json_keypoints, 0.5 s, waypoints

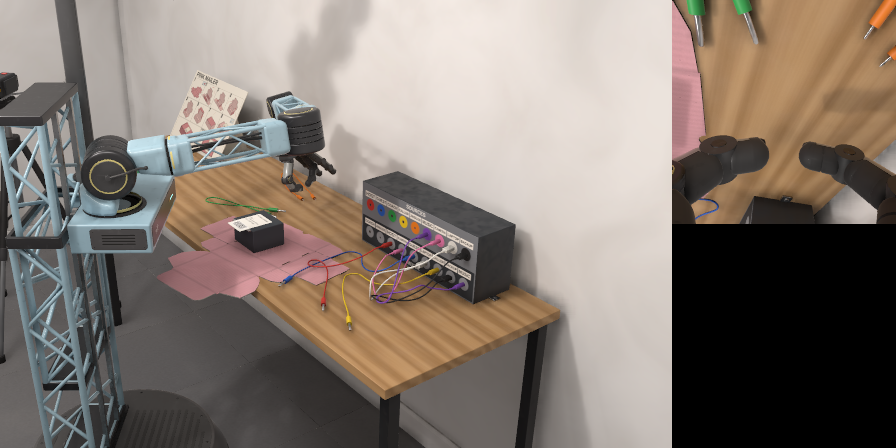R 534 543 98, 25 -14 -96, 59 80 4, 23, tips 0 -24 158, 30 123 159, 0 22 160, -30 125 156. Base. Camera 612 -1929 1112, 1 91 -42, 100 -1 0
{"arm": {"points": [504.2, 559.2, 212.7, 521.3, 525.8, 96.7, 546.7, 560.1, 98.4], "thumb": [0.0, -24.1, 158.1], "index": [30.3, 122.9, 158.7], "middle": [0.0, 22.0, 159.9], "ring": [-30.3, 125.0, 156.5]}, "base": [0.0, 0.0, 0.000]}

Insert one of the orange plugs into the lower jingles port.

{"arm": {"points": [474.5, 701.1, 188.0, 476.2, 664.4, 71.8, 514.4, 683.5, 74.2], "thumb": [0.0, -23.4, 157.7], "index": [30.3, 125.2, 156.7], "middle": [0.0, 22.0, 160.6], "ring": [-30.3, 125.1, 156.4]}, "base": [0.1, 0.0, 0.000]}
